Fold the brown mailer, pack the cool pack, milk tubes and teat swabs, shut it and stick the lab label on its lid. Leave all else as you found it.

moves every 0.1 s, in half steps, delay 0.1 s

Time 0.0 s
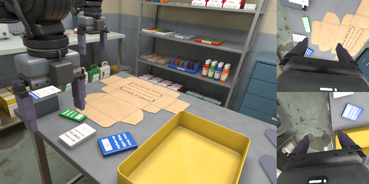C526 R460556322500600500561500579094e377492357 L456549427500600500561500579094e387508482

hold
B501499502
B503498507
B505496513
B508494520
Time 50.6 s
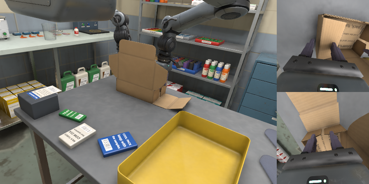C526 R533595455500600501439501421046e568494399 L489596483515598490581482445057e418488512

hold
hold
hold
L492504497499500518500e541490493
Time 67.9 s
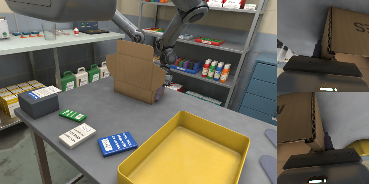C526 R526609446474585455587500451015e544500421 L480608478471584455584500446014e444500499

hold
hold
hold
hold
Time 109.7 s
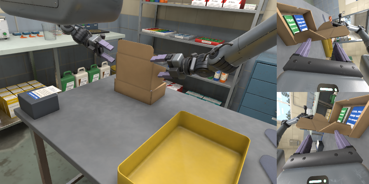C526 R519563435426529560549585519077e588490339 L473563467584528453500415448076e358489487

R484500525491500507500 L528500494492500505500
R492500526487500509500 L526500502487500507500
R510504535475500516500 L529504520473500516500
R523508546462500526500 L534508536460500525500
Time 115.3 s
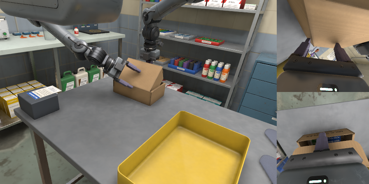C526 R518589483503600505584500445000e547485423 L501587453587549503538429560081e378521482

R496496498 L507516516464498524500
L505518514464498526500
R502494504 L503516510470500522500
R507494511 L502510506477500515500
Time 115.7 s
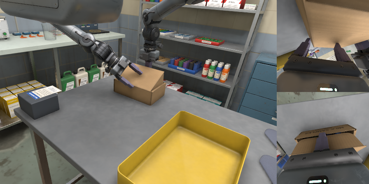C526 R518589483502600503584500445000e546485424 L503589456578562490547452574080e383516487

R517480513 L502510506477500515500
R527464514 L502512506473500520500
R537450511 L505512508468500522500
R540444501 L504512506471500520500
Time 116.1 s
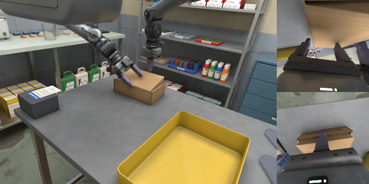C526 R521585486502600503584500446000e547482424 L503591457572567480551468580080e386514489

R526460498 L502514502481500513500
R508484499 L500512498492500505500
R498500498 L496510498
hold
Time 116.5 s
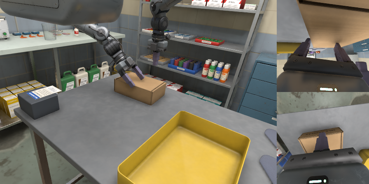C526 R527576486502600503584500446000e551477422 L504593458566569471553484583081e390514490

hold
hold
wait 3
R498502498
hold
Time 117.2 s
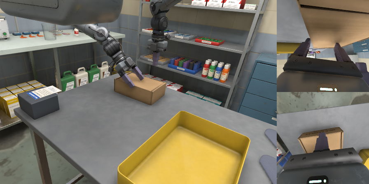C526 R527577486502600503584500446000e551477422 L504593458566569471553484583081e390514490

R500500498
L498504498
hold
R505498492500500500534 L494492496
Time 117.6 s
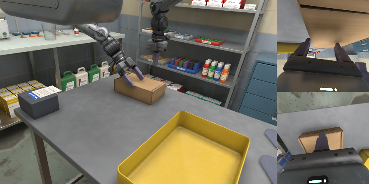C526 R527577485502600503584500446000e551477421 L504593458566569471553484583081e390514490

R514496471 L484462493e485472511
R530490444 L474438492502502498460e467462512
R548484415498500502500 L458446491507506492460
R557482394 L437468488513516479460e419474489
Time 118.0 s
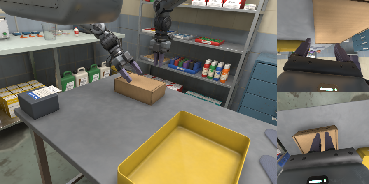C526 R533574474501600502584500446032e562474413 L498583456567569471555481582081e383508491

R557484390496500502500 L409486488529532458500e390476471
R551484401 L388494493542544441460e373478453
R539488420498500502500 L372496495551548431472e381474446
R532490442498500502500 L370494493553550429500
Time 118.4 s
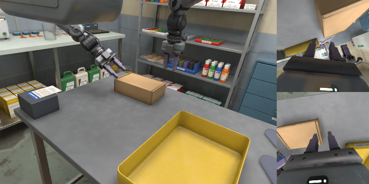C526 R543571452500600501584500446034e578471394 L475581455581548466559439553041e358502483

R518494469 L388494495546544439500
L410496496537534450500
L422496497531530456500
L422496495529532460500
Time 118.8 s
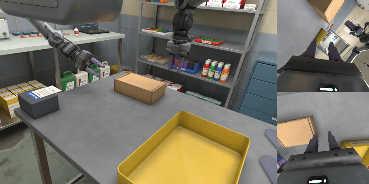C526 R546570448500600501584500446034e580470391 L454580454584526453537408515031e347498477

L420496493531532458500
L424496495529530458500
L452498497518520475500
hold
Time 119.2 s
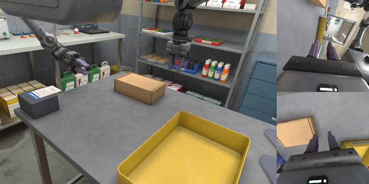C526 R545570448500600500584500446034e580470391 L439579453579514440512401492030e346496476

L502500500500502498500
hold
hold
B499501500
B494506500
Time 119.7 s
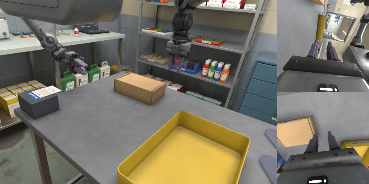C526 R546570448500600500584500446034e580470391 L439579453579514440511401492030e346496476

B486516500
B476528500
B469538500
B464543500
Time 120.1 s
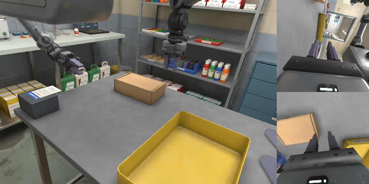C526 R535570446500600500584500446034e565470389 L429579451578514440511401492030e332496474

B463544500
B465541500
B470535500
B477527500
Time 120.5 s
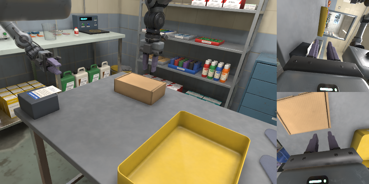C526 R510570443500600500584500446034e542470385 L403579448579514440511401492030e309496471

B487516500
hold
hold
hold
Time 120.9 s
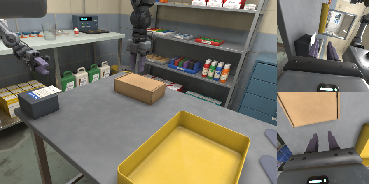C526 R502570442500600500584500446034e536470385 L395579447579514440511401492030e303496470

hold
hold
hold
hold
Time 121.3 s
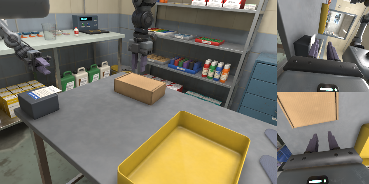C526 R503570442500600500584500446034e537470385 L397579447579514440511401492030e304496470

L501526488
L502552474
L510560465500498500500
L518556463
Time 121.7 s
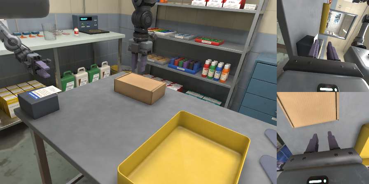C526 R503570442500600500584500446034e537470385 L397586443579514440511401492030e307503471

L528540464
L538524464502500500500
L540510469
L538504472500500500470
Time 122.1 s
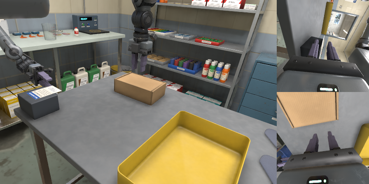C526 R503570442500600500584500446034e537470385 L403594436579514440511401492030e312509471

L530502478
L521500483
L511498493
hold
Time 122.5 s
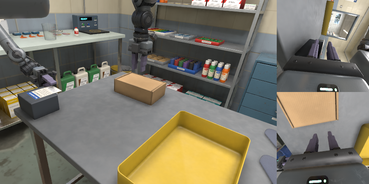C526 R503570442500600500584500446034e537470385 L409594431579514440511401492029e315512471

hold
hold
hold
hold
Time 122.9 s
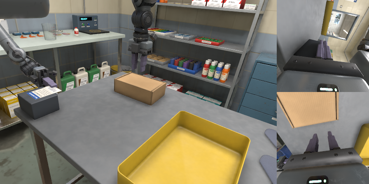C526 R503570442500600500584500446034e537470385 L409594431579514440511401492000e315512471

L509500511
L518498523
L530492538
L537486549
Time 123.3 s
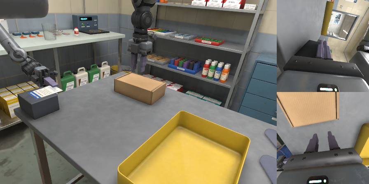C526 R503570442500600500584500446034e537470385 L413593435579514440511401492000e316512472

L537478549
L539468553
L548460563e521484521
L556460568e528486524
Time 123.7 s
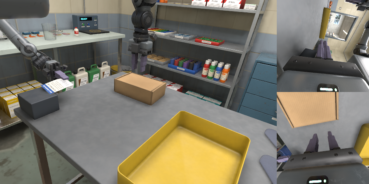C526 R503570442500600500584500446034e537470385 L422587447579514440511401492000e320510476

L576466563500498500500
L598470557500496500500
L621472548500494500500
L632474541500494500500
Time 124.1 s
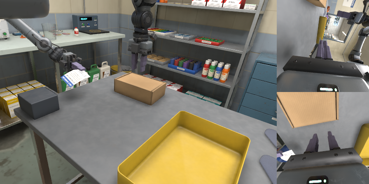C526 R503570442500600500584500446034e537470385 L439580458580514442511401492000e327511479

L628478533500494500500
L619482526502492500500
L589488518
L559492510500496500500
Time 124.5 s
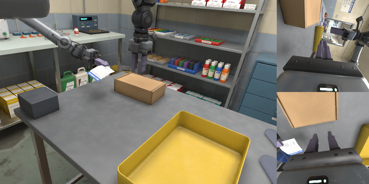C526 R503570442500600500584500446034e537470385 L468575465583514445511401492000e349517482

L528496506
hold
hold
hold
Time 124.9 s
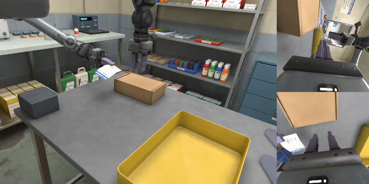C526 R503570442500600500584500446034e537470385 L472575465583514446511401492000e352517482

B501499500
B508495500
B520488500
B534480500
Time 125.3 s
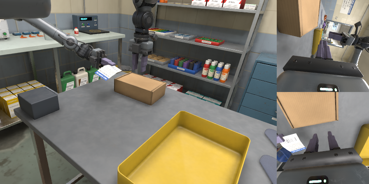C526 R506571443500600500584500446034e541470387 L474575467583514446512401493000e355517484

B543475500
B546473500
B543475500
L498502498 B534479500
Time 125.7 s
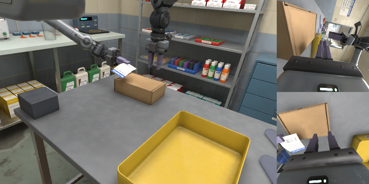C526 R524570453500600500584500446034e556470394 L493575477583514446511401492000e370517492

B522486500
hold
hold
hold
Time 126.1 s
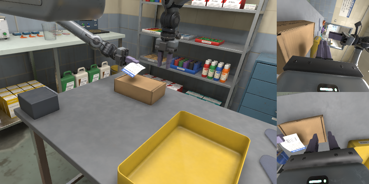C526 R533570458500600500584500446034e567470400 L502575481583514446511401492000e382517497

hold
hold
hold
hold
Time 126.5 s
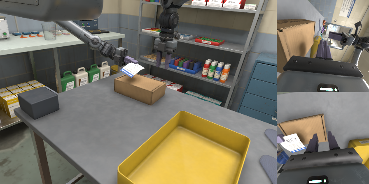C526 R532570457500600500584500446034e566470400 L501575480583514446511401492000e381517497

R472500502 L504518502
R443500506 L510536505
R413500508 L512546505
R397502511 L512546507
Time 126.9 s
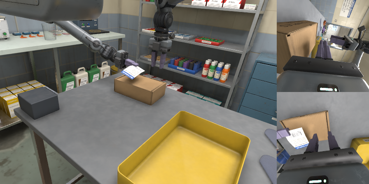C526 R521570458500600500584500446034e563471406 L503582481583514446511401493000e385521495

R399510511 L513538509
R409522510 L513532509
R421546509e450532553 L512522507
R431566507e449542549 L508516505
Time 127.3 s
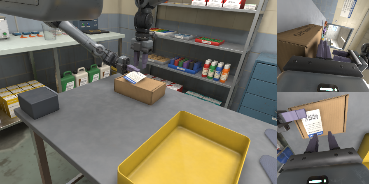C526 R503574461500600500584500446034e555475416 L505588483583514446511401493000e390524493

R454570505
R480564501
R496554500
R500544500
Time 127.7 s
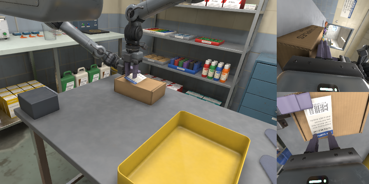C526 R495590462500600500584500446034e546486423 L506590483583514446511401492000e392526492

R500532500
R500520500
R500508500
R500508500
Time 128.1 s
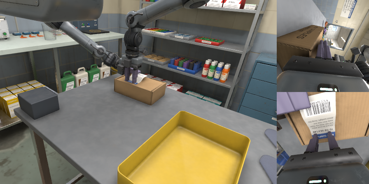C526 R495594462500600500584500446034e546488423 L506590483583514446511401492000e392526492

hold
hold
L500500500500500500513
hold
hold
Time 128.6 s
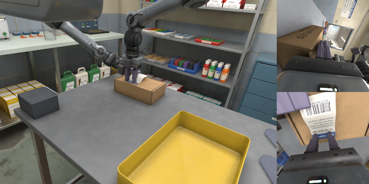C526 R495594462500600500584500446034e546488423 L506590483583514446511401492000e392526492

L500500500
hold
hold
L505500510502500504500
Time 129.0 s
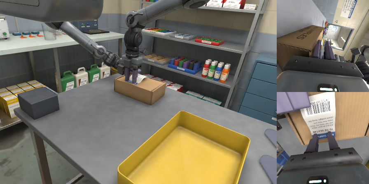C526 R495594462500600500584500446034e546488423 L506590483583514446511401492013e392526492

L516498527507500511500
L525498540513500519500
L525506542516500527500
L520524527520500533500
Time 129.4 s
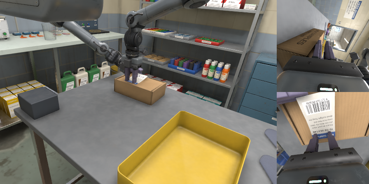C526 R495594462500600500584500446034e546488423 L510590489581526447522403486013e398519496

L513542509522500536500
R504508504 L504552496520498531500
R507508509 L493550489515498523500
R515508521 L485548483509498515500
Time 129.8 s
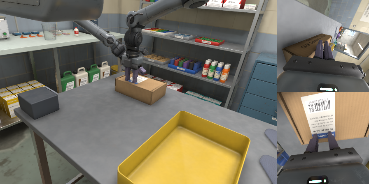C526 R495594463500600500584500446034e546488423 L514593492574548452540412473006e404512499

R526508538
R533508548
R531508544
R531508542 L483548479503500510500
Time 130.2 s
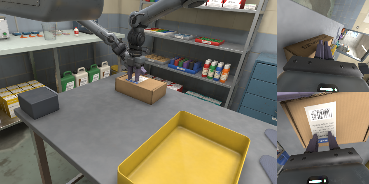C526 R500594470499600499584500446034e544488425 L514593492573549453541413472006e403512499

R529508542
R529508540
R524508534
R513506515
